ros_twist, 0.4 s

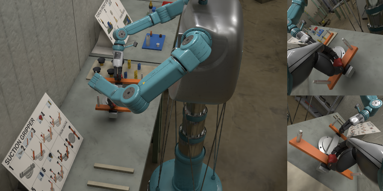R 427 -132 941, 0 0 -100, 1 100 0, 31, tips 15 24 124, 24 69 125, 6 69 125. L 407 97 940, 1 -1 -100, 25 97 -1, 30, tips 19 -24 124, 24 -70 125, 6 -69 125. Base. Camera 20 1511 2167, 13 -77 -63, -99 -17 1

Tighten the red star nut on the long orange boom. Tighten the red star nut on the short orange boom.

right_twist: {linear: {x: -0.001, y: -0.001, z: -0.001}, angular: {x: 0.00, y: 0.00, z: -0.21}}
right_gripper: {position: 0.016}
right_thumb: {thumb_x: 0.000, thumb_y: 0.000, thumb_z: 0.000}
right_index: {index_x: 0.000, index_y: 0.000, index_z: 0.000}
right_middle: {middle_x: 0.000, middle_y: 0.000, middle_z: 0.000}
left_twist: {linear: {x: -0.001, y: 0.000, z: -0.001}, angular: {x: 0.01, y: 0.01, z: -0.20}}
left_gripper: {position: 0.015}
left_thumb: {thumb_x: -0.002, thumb_y: -0.005, thumb_z: -0.003}
left_index: {index_x: 0.001, index_y: 0.003, index_z: 0.000}
left_middle: {middle_x: -0.001, middle_y: 0.002, middle_z: 0.000}
cmd_vel: {linear: {x: 0.000, y: 0.000}, angular: {z: 0.000}}
